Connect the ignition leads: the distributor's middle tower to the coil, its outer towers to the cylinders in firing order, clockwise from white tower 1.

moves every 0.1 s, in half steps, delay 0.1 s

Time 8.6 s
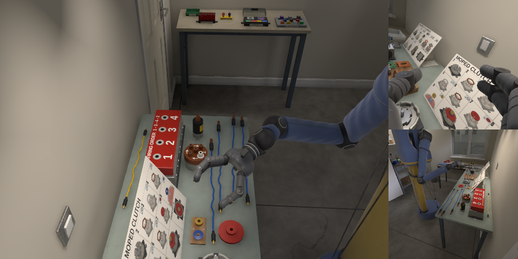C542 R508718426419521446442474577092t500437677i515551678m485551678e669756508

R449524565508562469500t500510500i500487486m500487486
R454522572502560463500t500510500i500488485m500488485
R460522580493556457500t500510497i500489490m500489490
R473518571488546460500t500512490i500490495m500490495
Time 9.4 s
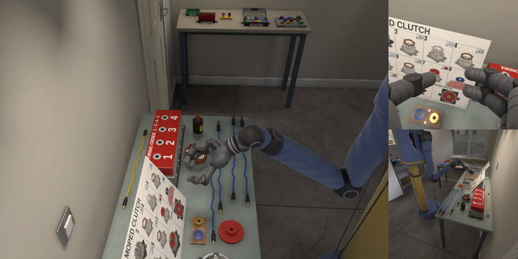C542 R494729454421561498494496600038t500465661i515525660m485525660e649766453

R496506536486516482500t500506499
R496506536487516486500t500505500e451484435
R498506539487514486500t500506500e456488470
R502506540485514486500t500504499i500498499m500498499e455488475
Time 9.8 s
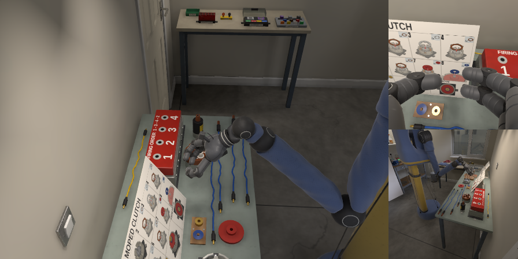C542 R493732462428570499505506600028t500472659i515523660m485523660e637761425

R502508538481514487500t500506498i500495498m500495498e452482464
R505514543478514488500t500501499i500498499m500498499e448472449
R508518539476512489500t500504499i500496499m500496499e442466445
R509520542474512489500t500499501i500503501m500503501e442470462
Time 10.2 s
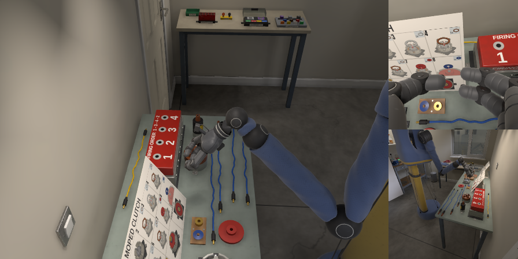C542 R493736470435576492514522596020t500477657i515520659m485520659e625752407

R515524545471516494500e442462453
R521530547469518500500i500503501m500503501e440450438
R524534542470520502500t500499501e439446440
R525534531476522504500e459454452
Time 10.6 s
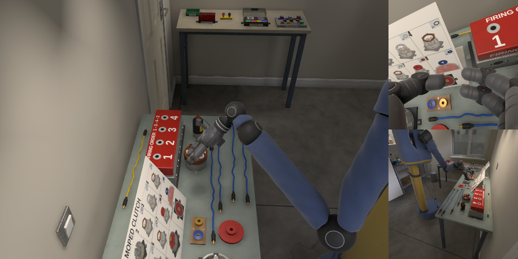C542 R497743479435573481525544586022t500477658i515522660m485522660e608738390

R529536524480526505500e471456453
R532536521482528506500e464444449
R533534517485526502500
R530532510490526499500
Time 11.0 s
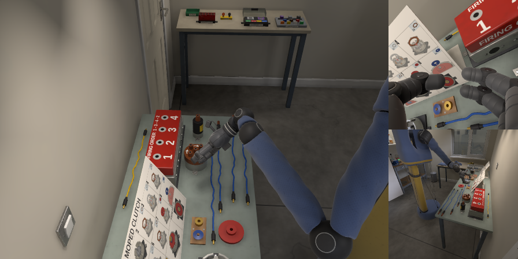C542 R502751484427566482536560571023t500476659i515522660m485522660e595721376

R529532506493526496500
R528528503493526494500
R530528504493526494500
R530528504493526496500
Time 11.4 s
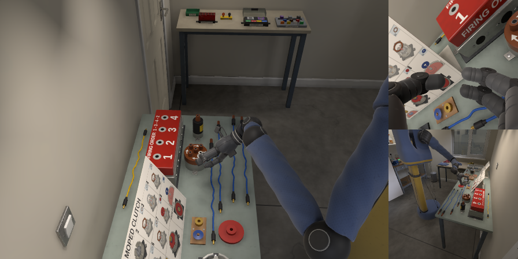C542 R508759485426566491550564558023t500476659i515522660m485522660e587704366

R538538498490534489500e445402467
R546548490489544480500e472412464
R547544486489540478500e500444463
R541534486493532481500e514472471
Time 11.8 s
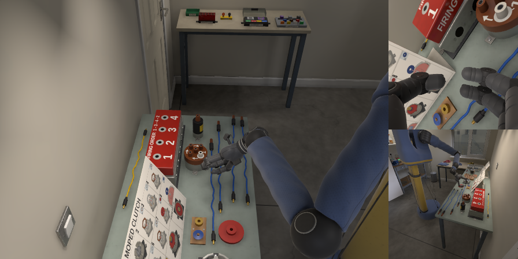C542 R516768484431572504568563537023t500476659i515522660m485522660e575680360

R532526490494526482500e515488481
R525522490494522482500e505488489
R525522490493522480500e490480497
R532526488492524477500e479470503
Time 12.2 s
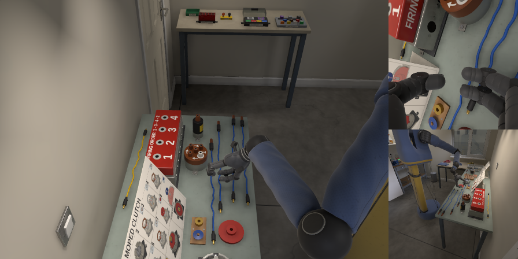C542 R523775482443581513582555519023t500476659i515522660m485522660e576677356

R537528485489524470500
R538530483485524465500
R536528483481520462500
R531524485481516462500
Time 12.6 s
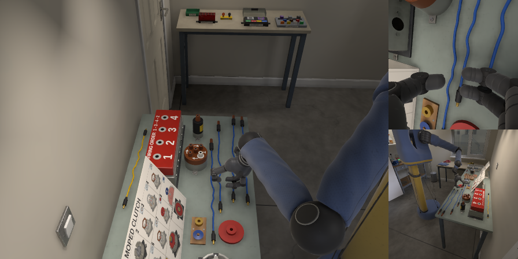C542 R532782478465593513593535498023t500476659i515522660m485522660e566669361

R528522489477510461500
R528520489473506462500
R521514491477504469500
R514508495483502479500
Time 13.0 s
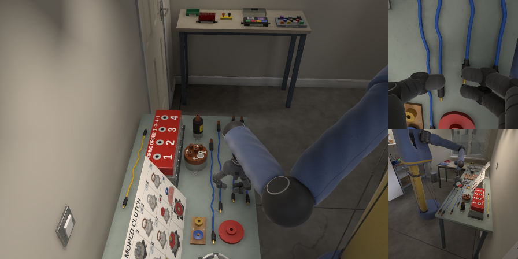C542 R538788475492600499599508488023t500476659i515522660m485522660e552663376

R509500498490500489500
hold
hold
hold
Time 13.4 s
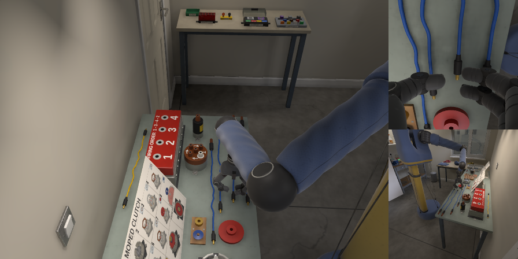C542 R539789474499600493599500488023t500476659i515522660m485522660e548662380

hold
hold
R504498501
R504496499
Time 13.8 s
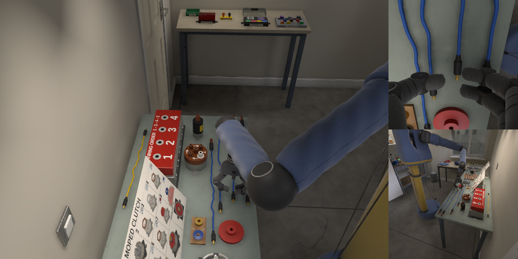C542 R539789474499600493599500488023t500476659i515522660m485522660e548662380

hold
R504496501
hold
hold
R514520510500498500500
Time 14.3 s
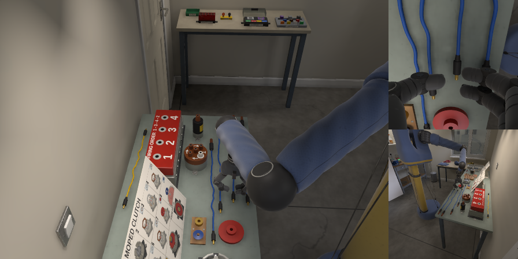C542 R540789474499600493599500488023t500476659i515522660m485522660e548662380

R524542519500496500500
R519544513
R508532502
R504522499
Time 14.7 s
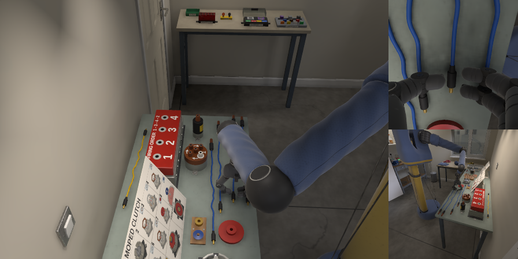C542 R543798477500600493599500489023t500476659i515522660m485522660e549670383

R502512499
R502504499
R502500501
hold
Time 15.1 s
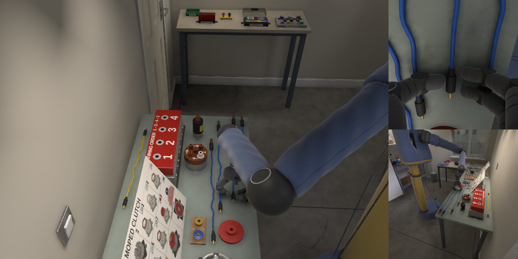C542 R543800476499600493599500489023t500476659i515522660m485522660e550671383

hold
hold
R499496502
R497498505500498500500
R499500504
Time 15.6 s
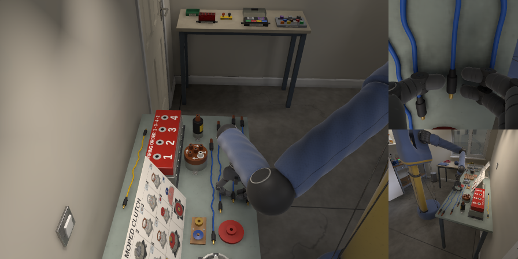C542 R542800477500600493599500490023t500476659i515522660m485522660e549671384

R501502502
R502502501
R502502501
hold
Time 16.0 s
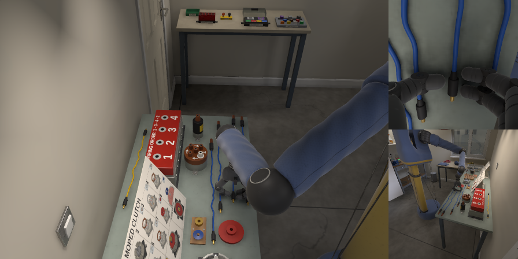C542 R542801477500600493600500490023t500476659i515522660m485522660e550672384

hold
Rt500505500i500496501m500496501
Rt500506500i500495500m500495500
Rm500495500
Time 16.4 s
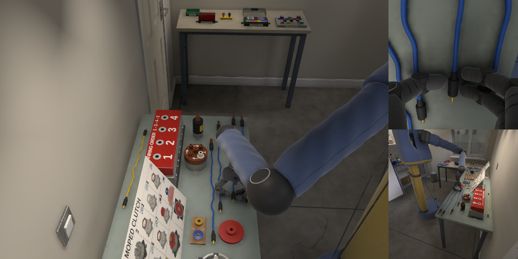C542 R542801477500600493600500490017t500480659i515519660m485519660e550672384

Rt500504500i500495500m500495500
Rt500498500i500495500m500499500
hold
Ri500495500m500501499
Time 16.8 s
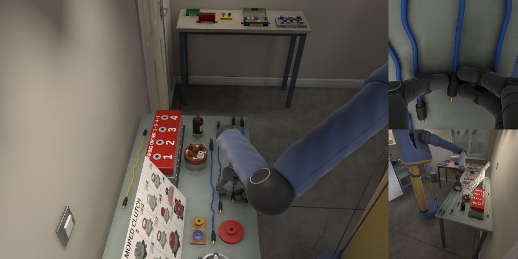C542 R542801477500600493600500490013t500480659i515514660m485517660e550672384

Rt500505497i500498498m500496498
Rt500515492i500491494m500488494
Rt500522487i500486491m500482491
Rt500522486i500483490m500481490
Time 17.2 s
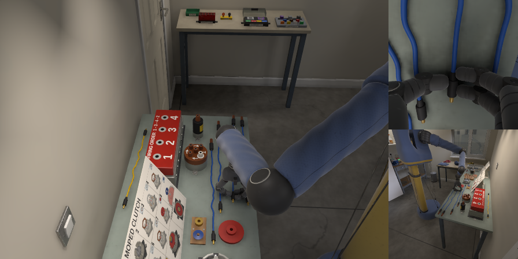C542 R542801477500600493600500490006t500484657i515512659m485515659e550672384

hold
Rt500519489i500483491m500482490
Rm500482490
Rm500481490
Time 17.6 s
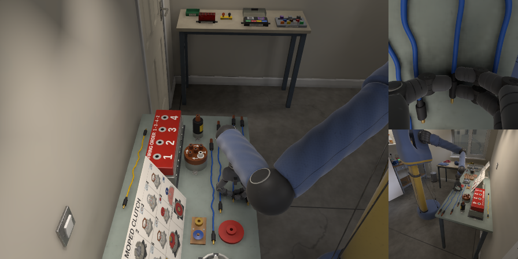C542 R542801477500600493600500490003t500487656i515511659m485514659e550672384

Rt500519488i500482489
hold
hold
hold
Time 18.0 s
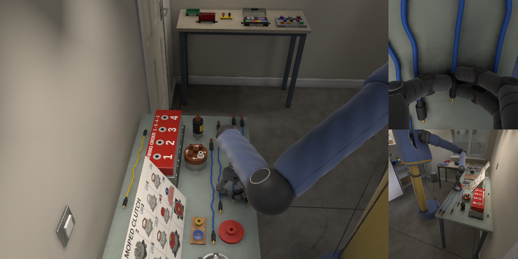C542 R542801477500600493600500490003t500487656i515511659m485514660e550672384

hold
R504480499
R504460501501500502500
R501440502508496510500
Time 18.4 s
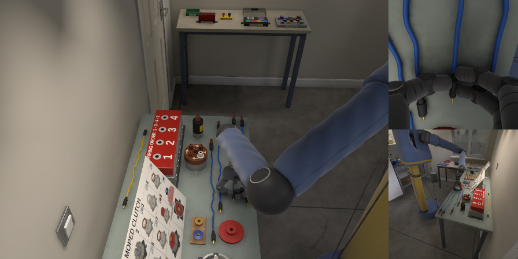C542 R542797477499600494600500490003t500487656i515511659m485514660e549670383

R500422506513490520500
R499400512523486529500
R492386521529480537500
R483382531533478540500
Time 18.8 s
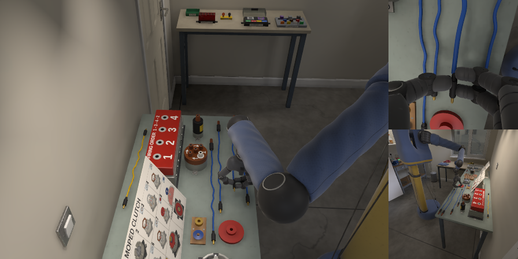C542 R540777480478597508598522503003t500487656i515511659m485514660e558662368

R476388543535478540500
R464398557537476539500e570538448
R455408567538474537500e572570463
R452426570535476532500
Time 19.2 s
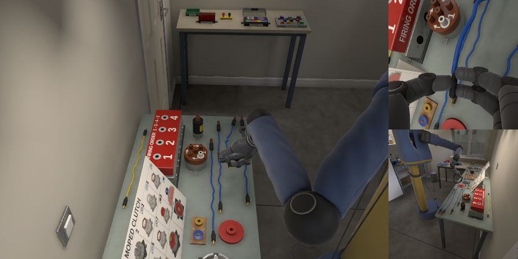C542 R532754493449582526585544529002t500487656i515511659m485514660e569668358

R453442568532476527500
R454456562531476523500
R459470553529478516500e581616507
R463482544528478512500e563592513
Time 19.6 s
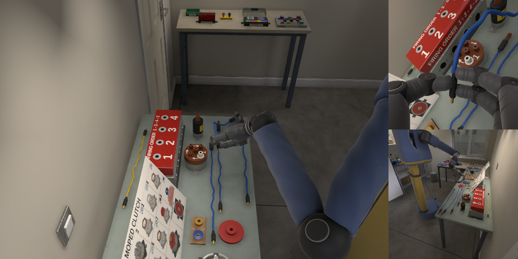C542 R521745506433567531571546553002t500487656i515511659m485513660e583692360

R464492540531480508500
R462502533531480506500e544570522
R461510529533480509500e560590531
R465516524533482509500e568598541
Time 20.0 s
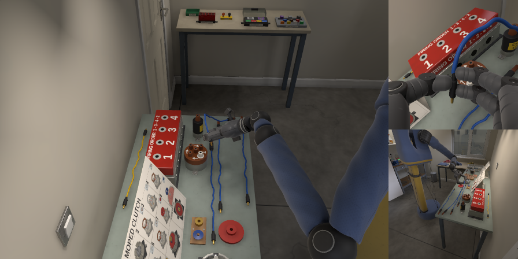C542 R512745514426557535560534572002t500487656i515511659m485513660e594709365

R468522518534480511500e560590547
R467530516537478516500
R465534513536476520500
R466538512535470524500
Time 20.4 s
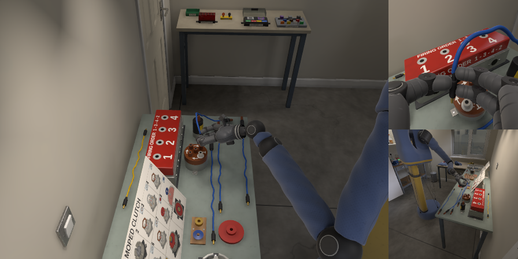C542 R504751518416541536546517587002t500487656i515511659m485513660e606727376

R468542510533466525500
R471540509527464530500
R471540507520460532500e546586637
R478534504513464528500
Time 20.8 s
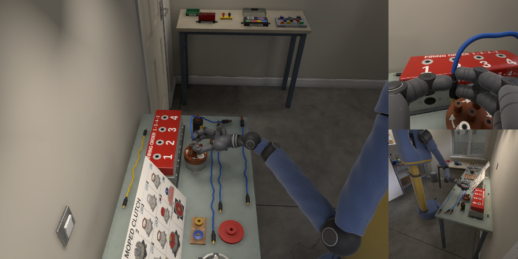C542 R496759519403517519519504598002t500487656i515511659m485513660e619747400

R486524505509472521500
R493514502505482514500
R499504502
hold
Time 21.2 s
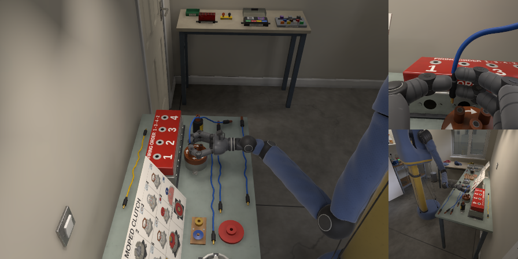C542 R493763519400506506506501600002t500487656i515511659m485513660e622754414

R502496501500498500500
hold
hold
R503498503
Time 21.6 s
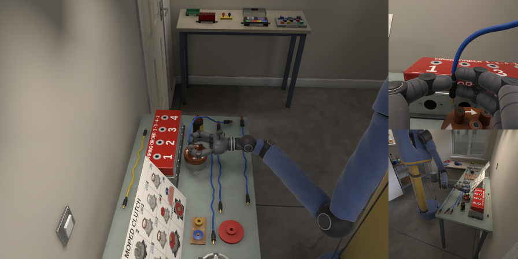C542 R493763519400506505505501600002t500487656i515511659m485513660e622754415

R504502509502500501500
R504510522505500503500
R504512522
R503510511501502502500
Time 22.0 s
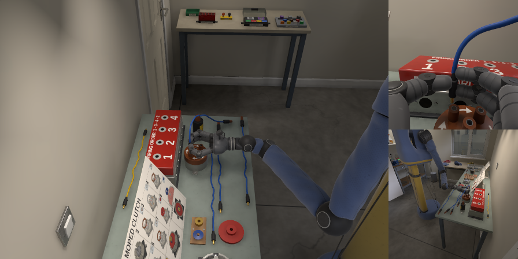C542 R493765522400505505505499600003t500487656i515512660m485514660e623755418

R503506503
R502500499500500500500
R502496499t500520487i500480488m500479487
hold
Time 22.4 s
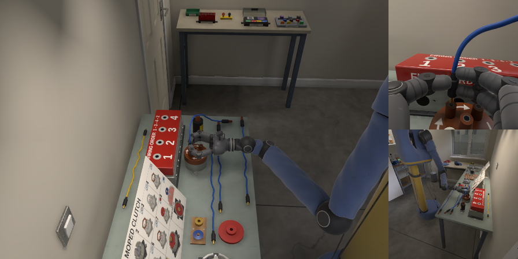C542 R493766522400504506506499600004t500486657i515512660m485514661e623755418

hold
R504500501
R506500500
R506502500
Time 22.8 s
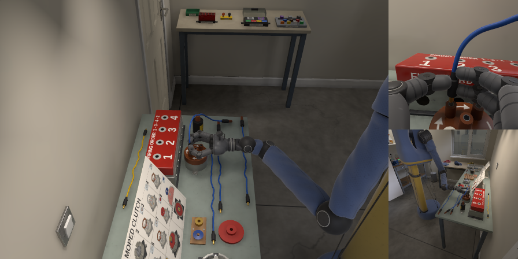C542 R493766522400505506506499600005t500486657i515512661m485515661e623755418

R504504501
R502506501e491500502
R502506501
R502506501
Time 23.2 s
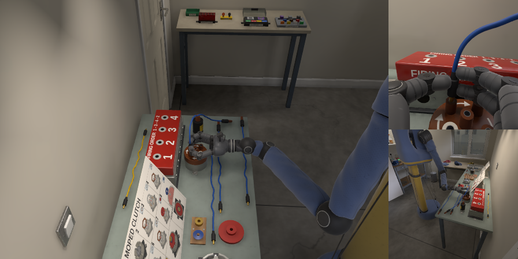C542 R493768522400504506506498600005t500486657i515513661m485515661e623756418

R504506501
hold
hold
R502500501
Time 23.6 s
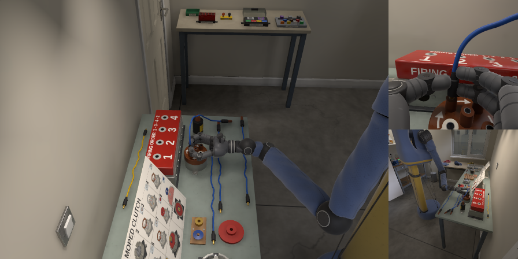C542 R493769522400504506506499600006t500486657i515513661m485515662e623756419

hold
hold
R502506501
R502514501
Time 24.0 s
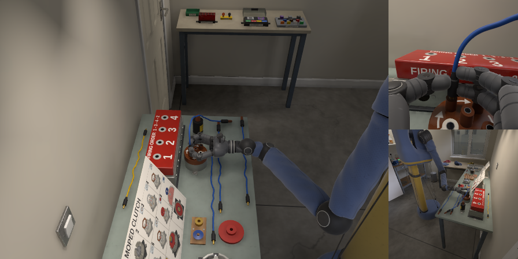C542 R493770523400504506506499600006t500486657i515513661m485515661e623756419

R504516501
R504520501
R502522501
R502528501
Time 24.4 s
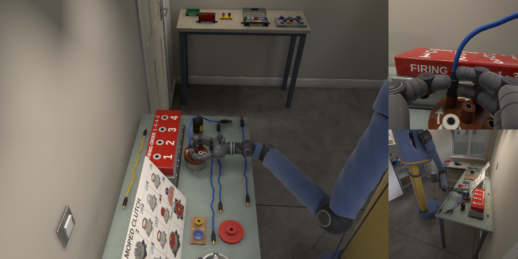C542 R493772522400504506506498600006t500485657i515513661m485515661e623756419

hold
R502528501
hold
hold
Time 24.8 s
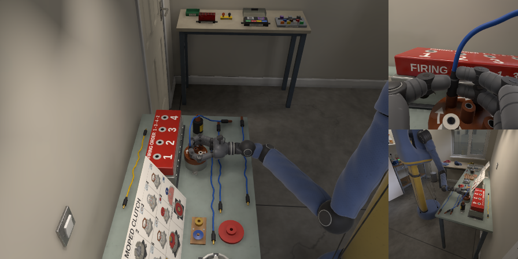C542 R493772522400504506506498600006t500485657i515513661m485515661e623756420

hold
R502518501
R502510501e497498497
R502500501
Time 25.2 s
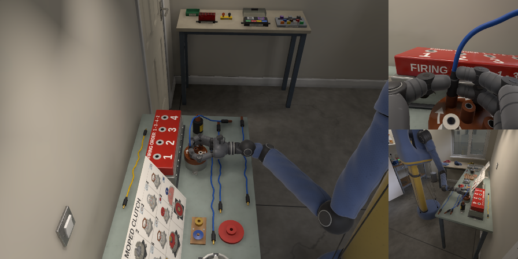C542 R493772522400505506506498600006t500485657i515513661m485515661e623756419

R502492501
R504492501
R504492501
hold
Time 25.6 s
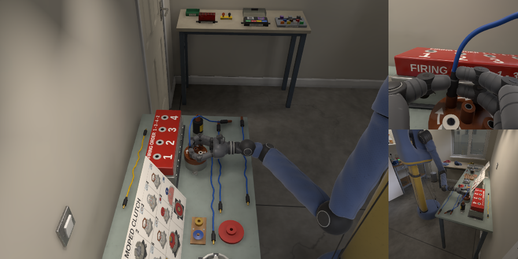C542 R493771522400505506506499600006t500485658i515513661m485515661e623756419

hold
hold
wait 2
R502496501t500521486i500480487m500479487
R504498499t500514491i500487491m500485491
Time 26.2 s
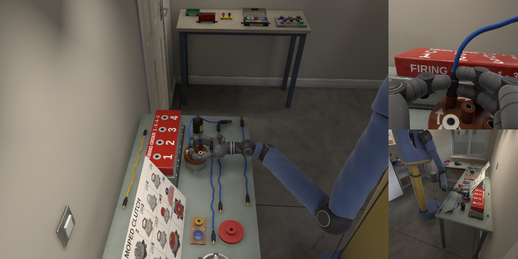C542 R493771522400504506506499600006t500485658i515513661m485515661e623756419

R519494499t500497499i500504497m500502497
R535488499t500488502i500513499m500510499
R559484497t500486501i500514499m500511498e527504491
R574486501501500496500t500489501e558514499
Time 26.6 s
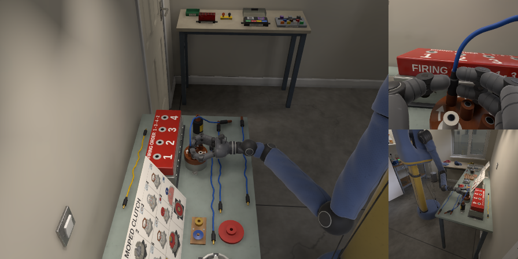C542 R498770522400505506506498600018t500479658i515519659m485520660e628756417

R570486525512502480500t500496500i500504500m500504500e579524523
R558486553522504463500
R542486575526510449500
R535488592528514441500e491510547
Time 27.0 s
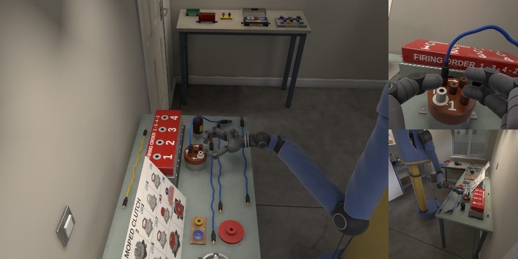C542 R512768530403524510507486599032t500472659i515526660m485526660e640761424

R538492597527514439500e480510559
R546498597525512438500e483510570
R556502600520508439500e490512591
R561508597516504442500e488510605
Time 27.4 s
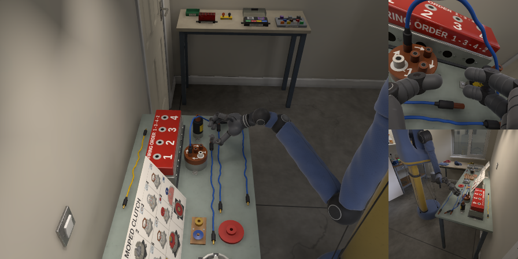C542 R522768552425561526504464593032t500472659i515526660m485526660e638763440

R558516599511498445500e458500603
R552520601506492448500e432490600
R540526598500486452500e410478588
R533532592495482455500e415474587
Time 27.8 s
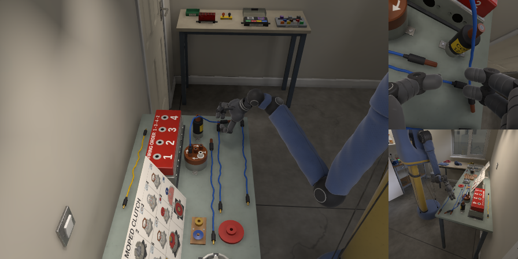C542 R535774574453583529484460590032t500472659i515526660m485526660e622761458

R524536579490478460500
R518542571485476465500
R510538555484478473500
R505530535486482482500
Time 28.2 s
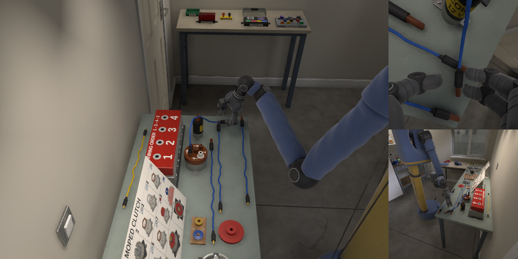C542 R540783590473595514459476588032t500472659i515526660m485526660e605753475

R502516515490488489500
R501504504497496495500
hold
hold
